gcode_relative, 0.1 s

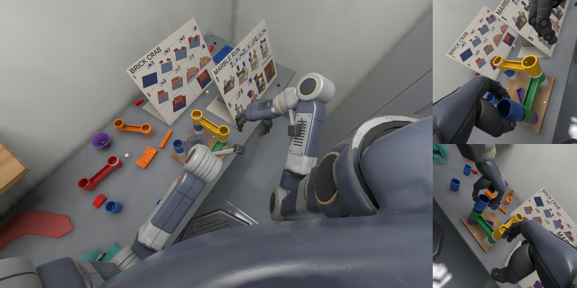R 368 -241 231, 0 0 -100, 54 84 0, 64, tips 15 7 124, 23 86 126, 6 86 126, -10 40 66, -21 39 59. L 354 -56 177, 0 0 -100, -100 3 0, 36, tips 14 -18 125, 23 -69 126, 6 -69 125, -10 -43 56, -22 -42 51. Base. Camera 92 -21 785, 42 -14 -90, -31 -95 0

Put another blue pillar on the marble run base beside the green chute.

T1 G91 G1 X0.0 Y0.0 Z0.0 A0.0 B0.0 C0.0 S64.3
T2 G91 G1 X0.4 Y-0.4 Z-0.8 A0.5 B-0.1 C0.0 S21.4
